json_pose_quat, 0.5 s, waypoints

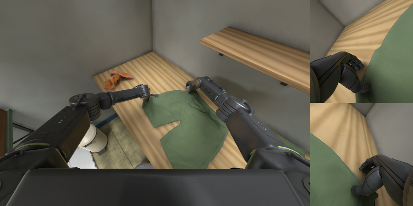R 692 -270 13, 0 0 -100, 99 12 0, 45, tips 13 11 104, 17 69 105, 3 69 105, -11 69 102, -23 71 92. L 615 50 14, 0 0 -100, -100 2 0, 45, tips 12 -11 104, 18 -68 105, 3 -69 106, -10 -69 102, -23 -70 92. Base. Head 0 55. Camera 124 0 643, 57 0 -82, 0 -100 0
{"right": {"position": [0.692, -0.270, 0.013], "rotation": [0.002, -0.663, -0.748, 0.002], "gripper": 0.045, "thumb": [0.013, 0.011, 0.104], "index": [0.017, 0.069, 0.105], "middle": [0.003, 0.069, 0.105], "ring": [-0.011, 0.069, 0.102], "little": [-0.023, 0.071, 0.092]}, "left": {"position": [0.615, 0.050, 0.014], "rotation": [0.001, 0.701, -0.713, 0.000], "gripper": 0.045, "thumb": [0.012, -0.011, 0.104], "index": [0.018, -0.068, 0.105], "middle": [0.003, -0.069, 0.106], "ring": [-0.010, -0.069, 0.102], "little": [-0.023, -0.070, 0.092]}, "base": [0.000, 0.000, 0.000], "head": [0.001, 0.962]}

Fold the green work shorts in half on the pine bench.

{"right": {"position": [0.689, -0.271, 0.010], "rotation": [0.001, -0.663, -0.748, 0.002], "gripper": 0.035, "thumb": [0.013, 0.016, 0.104], "index": [0.017, 0.063, 0.105], "middle": [0.003, 0.064, 0.105], "ring": [-0.011, 0.064, 0.102], "little": [-0.023, 0.067, 0.092]}, "left": {"position": [0.614, 0.050, 0.011], "rotation": [-0.001, 0.701, -0.713, 0.000], "gripper": 0.034, "thumb": [0.012, -0.016, 0.105], "index": [0.018, -0.063, 0.105], "middle": [0.003, -0.062, 0.106], "ring": [-0.010, -0.064, 0.102], "little": [-0.023, -0.066, 0.092]}}
